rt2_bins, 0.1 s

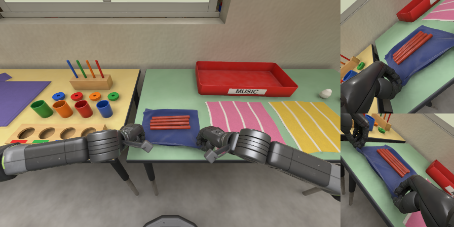R 411 -125 22, 3 12 -99, 93 37 7, 0, tips 15 45 122, 21 56 125, 4 55 124, -13 52 122, -27 54 109. L 429 119 21, 6 -8 -99, -99 13 -7, 0, tips 15 -44 122, 21 -56 125, 4 -54 124, -13 -51 122, -27 -54 109. Base. Head 0 40. Camera 141 0 512, 68 0 -74, 0 -100 0

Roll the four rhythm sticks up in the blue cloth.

0 128 128 128 128 128 128 255 128 128 128 128 128 128 128 128 128 128 128 128 128 128 128 128 128 128 128 128 128 255 128 134 130 128 124 129 128 125 128 128 125 128 127 125 128 128 128 128 128 128
